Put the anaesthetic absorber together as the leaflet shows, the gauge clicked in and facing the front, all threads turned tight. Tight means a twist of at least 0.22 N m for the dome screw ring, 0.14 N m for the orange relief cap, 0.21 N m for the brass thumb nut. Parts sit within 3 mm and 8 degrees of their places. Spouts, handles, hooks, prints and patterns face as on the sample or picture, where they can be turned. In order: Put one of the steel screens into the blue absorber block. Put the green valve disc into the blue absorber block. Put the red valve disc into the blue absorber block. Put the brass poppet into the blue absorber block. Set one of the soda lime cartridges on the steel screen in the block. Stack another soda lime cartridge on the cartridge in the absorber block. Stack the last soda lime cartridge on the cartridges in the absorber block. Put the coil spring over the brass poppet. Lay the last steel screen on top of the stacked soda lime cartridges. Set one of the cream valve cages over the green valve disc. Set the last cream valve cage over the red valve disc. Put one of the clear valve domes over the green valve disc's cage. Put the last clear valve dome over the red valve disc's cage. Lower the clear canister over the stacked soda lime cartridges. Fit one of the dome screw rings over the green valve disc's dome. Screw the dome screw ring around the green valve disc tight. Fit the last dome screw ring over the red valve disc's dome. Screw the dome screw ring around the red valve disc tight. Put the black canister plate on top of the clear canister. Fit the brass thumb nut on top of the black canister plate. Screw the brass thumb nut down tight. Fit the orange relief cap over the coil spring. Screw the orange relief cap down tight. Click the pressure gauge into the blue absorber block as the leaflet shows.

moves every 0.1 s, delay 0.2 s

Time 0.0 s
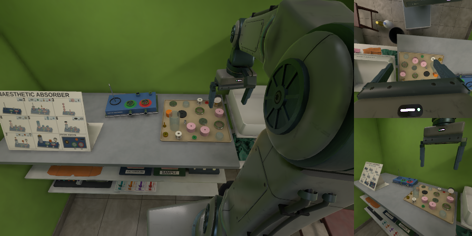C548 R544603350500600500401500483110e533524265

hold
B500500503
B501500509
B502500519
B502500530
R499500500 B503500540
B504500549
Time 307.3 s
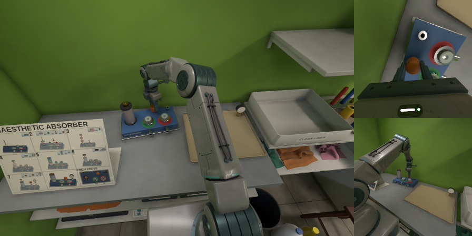C548 R466667410500600500560500420037e513575344

R500500500500552500500
R500500500500556500500
R499500500500557500500
R499500501500557500500
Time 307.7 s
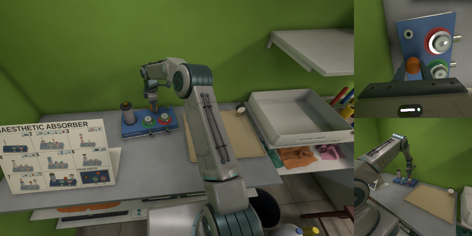C548 R466667410500600500511500401037e510573342

R499501501500557500500
R499501501500557500500
R500501502499558500500
R500501502499558500500
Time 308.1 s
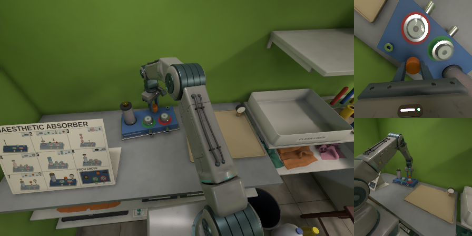C548 R466667410500600500436500423037e504572340

R500501502500558500500
R500501502500557500500
R500501502500557500500
R501501502500557500500
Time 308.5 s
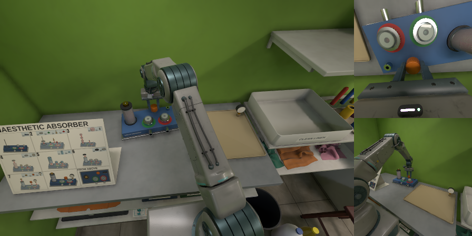C548 R466667410500600500400500494037e499571337

R501501502500558500500
R501501502500558500500
R502501502500557500500
R502501501500552500500
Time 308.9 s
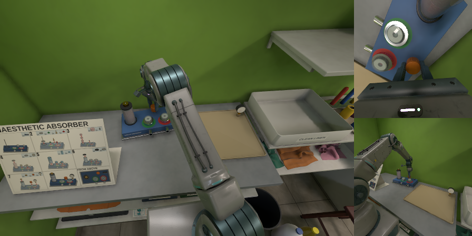C548 R466667410500600500427500568037e493572335

R502501501500545500500
R502501501499529500500
hold
R502501500500502500500
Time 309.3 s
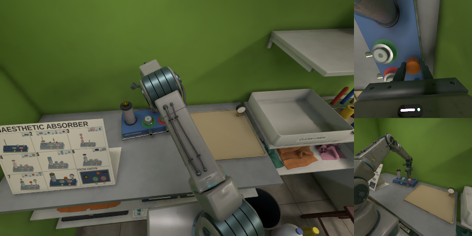C548 R465667410500600501491499600037e489573332

hold
hold
R502501500500500500510
R503501500499500500508
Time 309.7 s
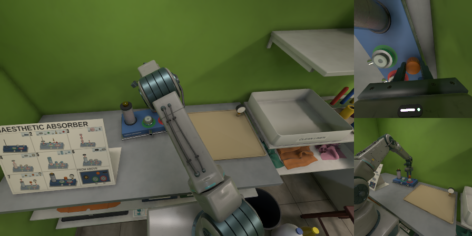C548 R465667410500600501502499600037e488573332

hold
R500500500500499500500
R499500500500498500500
R500499500500487500500
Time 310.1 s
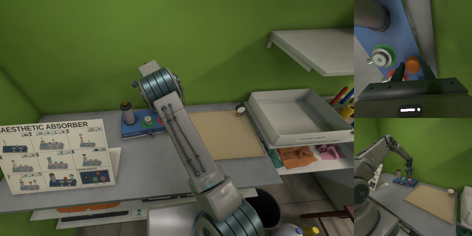C548 R466667410500600500502500600045e488573332

R501500500500472500500
R500499500501457500500
R500500500501448500500
R500500500501444500500
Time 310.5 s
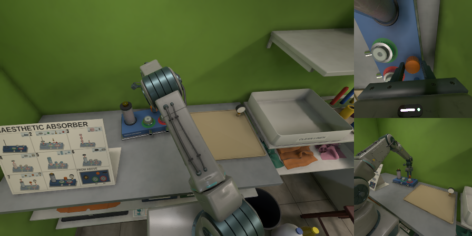C548 R466667410500600500476500597045e489573333

R501500500500443500500
R500500500500442500500
R500500500500443500500
R500500500501443500500
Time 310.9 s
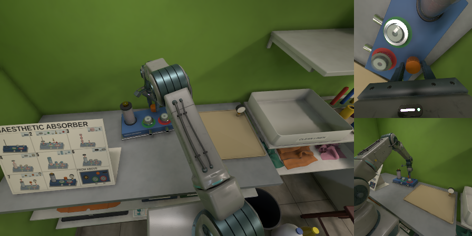C548 R466667410500600500414500552045e494572335

R500499500501443500500
R500499500500442500500
R501500500500443500500
R501500500500443500500
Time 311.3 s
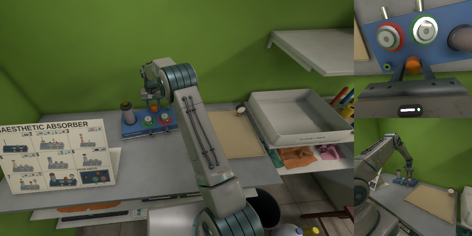C548 R466667411500600501404500474045e500571337

R500500500500443500500
R500500500500442500500
R500500500501443500500
R501500499501443500500
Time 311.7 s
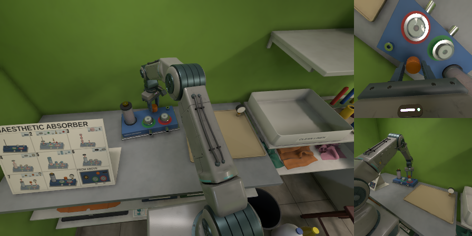C548 R466667411500600500453500412045e505572340

R500500499500443500500
R500500500500448500500
R500500501500456500500
R500499500500472500500
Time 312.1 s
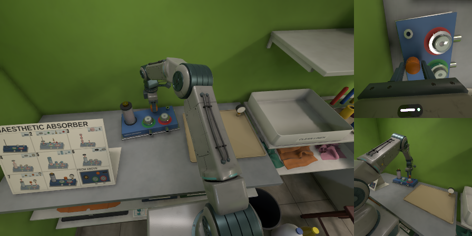C548 R466667410500600500531500405045e510573343

R501500500500488500500
hold
hold
R500500500500500500460
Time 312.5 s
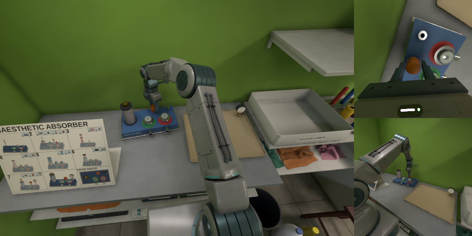C548 R466667410500600500560500420045e513575344

R500500500500500500460
R500500499500500500490
R500500499500500500490
R500500499500501500490
R500500499500513500500
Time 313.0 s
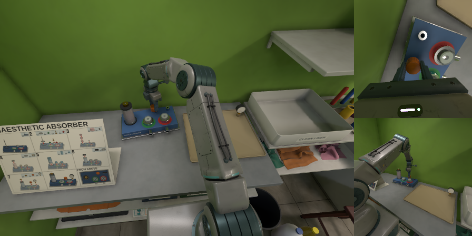C548 R466667410500600500560500420037e513575344

R500500499500528500500
R500500500500543500500
R500500500500552500500
R499500500500556500500
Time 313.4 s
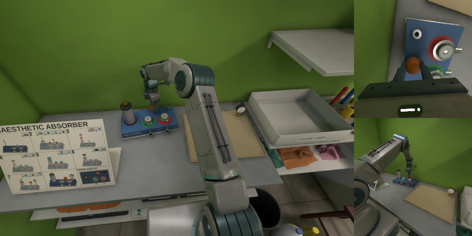C548 R466667410500600500539500408037e512574343

R499500500500557500500
R499500501500558500500
R499500501499558500500
R499500501499557500500
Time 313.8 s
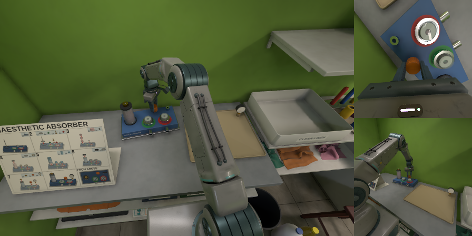C548 R466667410500600500462500408037e507572341

R500500502500557500500
R500500502500558501500
R500500502500558501500
R500500502500557500500
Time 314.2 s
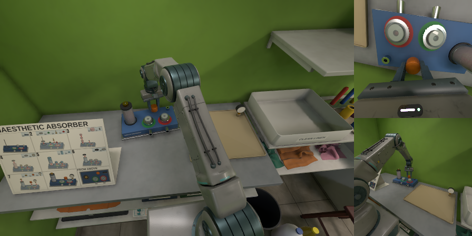C548 R466667410500600500407500464037e501572338

R500500502500557500500
R501501502500558500500
R501501502500558500500
R501501502500557500500
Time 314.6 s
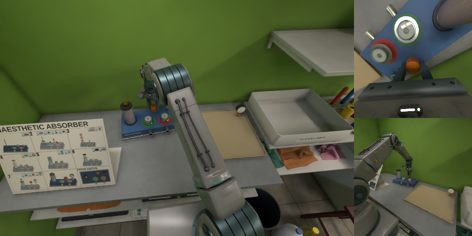C548 R466667410500600500410500543037e496572336

R502501502500557500500
R502501501500552500500
R502501501500545500500
R502501501499529500500
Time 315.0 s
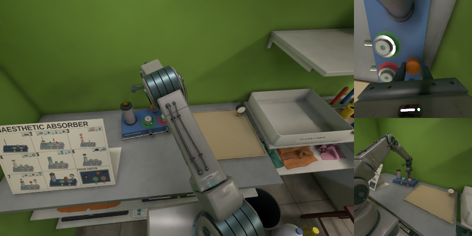C548 R465667410500600500468500595037e490573333

hold
hold
R502501500500500500500
hold
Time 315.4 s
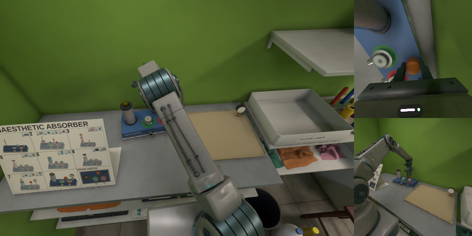C548 R465667410500600501502499600037e488573332

hold
R503501500499500500510
R503501500499499500508
R501500501500498500500
R500499500501487500500
R500499500501472500500
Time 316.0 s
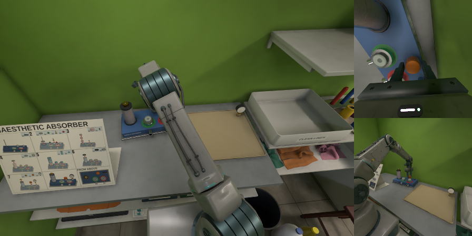C548 R466667410500600500502500600046e488574332

R501500500500457500500
R500500500500448500500
R500500500500444500500
R500500500501443500500
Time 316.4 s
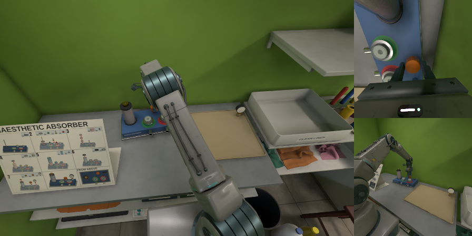C548 R466667411500600500468500595045e490573333

R500500500501442500500
R500500500500442500500
R500499499500443500500
R500500500500443500500
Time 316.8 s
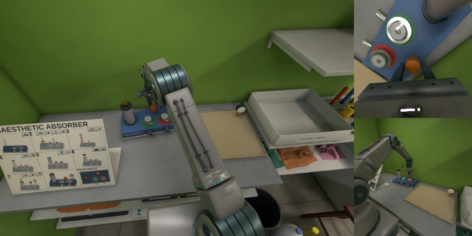C548 R466667411500600501409500543045e495572335

R500499500501443500500
R501500500500443500500
R501500500500443500500
R501500500500443500500
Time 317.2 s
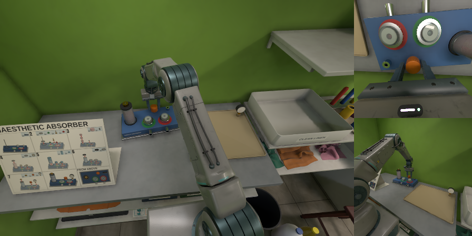C548 R466667410500600500407500464045e501572338

R500500500501443500500
R500500500501442500500
R500500500500442500500
R500500500500443500500
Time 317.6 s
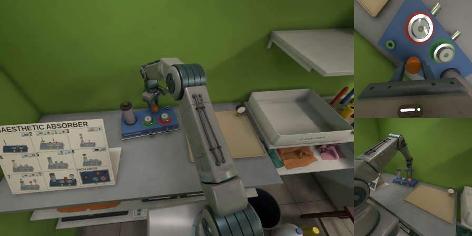C548 R466667410500600500462500408045e506572341

R501500500500449500500
R500499499500456500500
R500500500500471500500
R500500500
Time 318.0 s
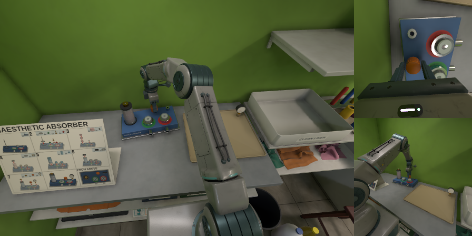C548 R466667410500600500538500408045e511574343

hold
hold
R500500500500500500460
R500500500500500500460
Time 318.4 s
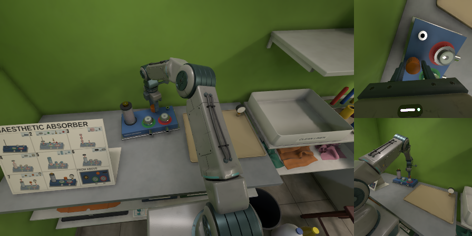C548 R466667410500600500560499420045e513575344

R500500500500500500490
R500500500500500500490
R500500500500501500490
R500500500500513500500
R500500500500528500500
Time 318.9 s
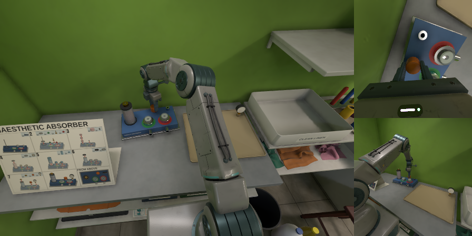C548 R466667411500600499561499420037e512575344

R500500500500543500500
R500501500500552500500
R500501500500556500500
R500501500500557500500
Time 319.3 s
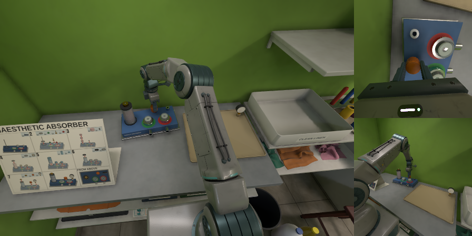C548 R466667410500600500530499405037e510574343

R500501501500558500500
R500501501500558500500
R500501501500557500500
R500501501499557500500
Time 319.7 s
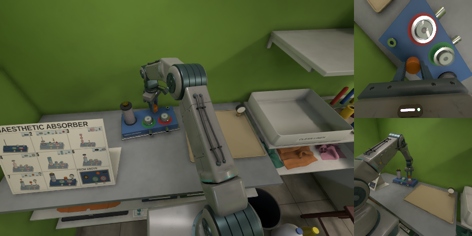C548 R466667410500600500452500412037e505572340

R500501501499557500500
R500501502500558500500
R500501502500558500500
R500501502500557500500
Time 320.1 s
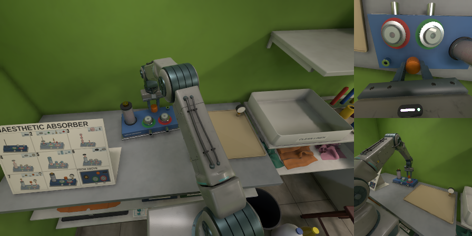C548 R466667410500600500404500474037e500572338

R501501502500557500500
R501501502500558500500
R501501501500558500500
R501501501500557500500
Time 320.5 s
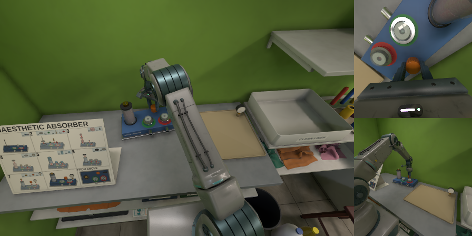C548 R466667410500600500414500552037e494572335

R502501501499552500500
R502501501500544500500
R502501501500528500500
R502501500500512500500
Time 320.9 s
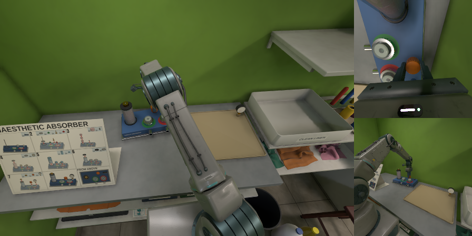C548 R465667410500600500476500597037e489573333

R502501500500503500500
hold
R500500500
hold
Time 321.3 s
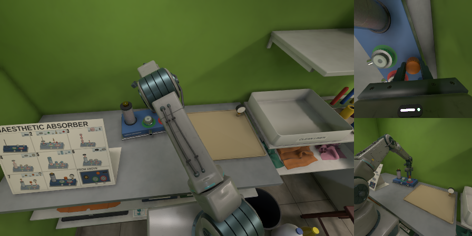C548 R465667410500600501502499600037e487573332

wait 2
R501500500500500500510
R501500500500500500508
hold
R501500500500490500500
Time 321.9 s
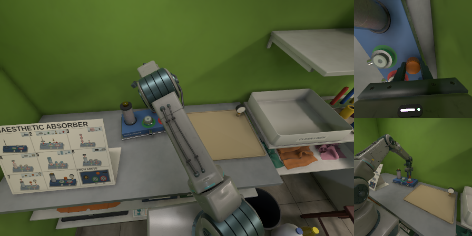C548 R465667410500600501502499600045e487573332

R501501500500474500500
R502501500500459500500
R501500500500449500500
R500499500500445500500
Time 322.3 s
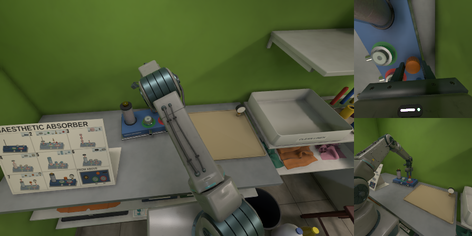C548 R466667410500600500486500599045e489573333

R500500500501443500500
R500500500501443500500
R500500500500443500500
R500499500500443500500
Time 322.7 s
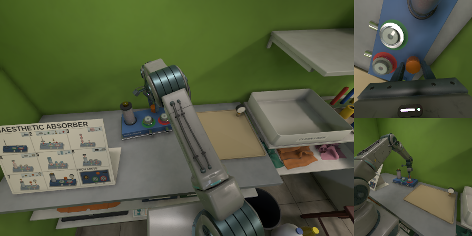C548 R466667410500600500422500563045e494572335

R501500500500442500500
R501499500501442500500
R500500500501443500500
R500500500500443500500
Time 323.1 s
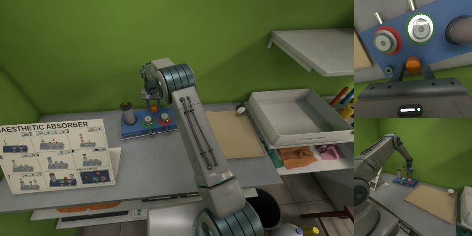C548 R466667410500600500401500487045e499572337

R500500500500443500500
R501500500500443500500
R500500500500443500500
R500500500500443500500
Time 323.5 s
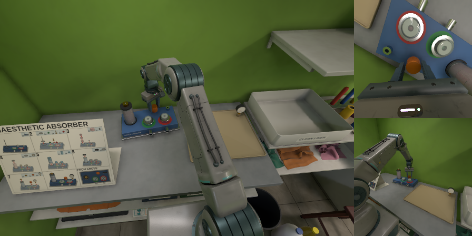C548 R466667410500600500441500419045e505572340

R500500500501443500500
R501500500501447500500
R500499500500453500500
R500500500500468500500
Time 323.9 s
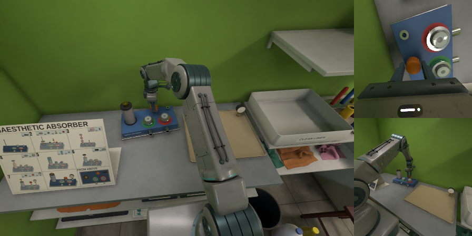C548 R466668410500600500517500401045e510574342

R500500500500485500500
hold
hold
R500500500500500500460
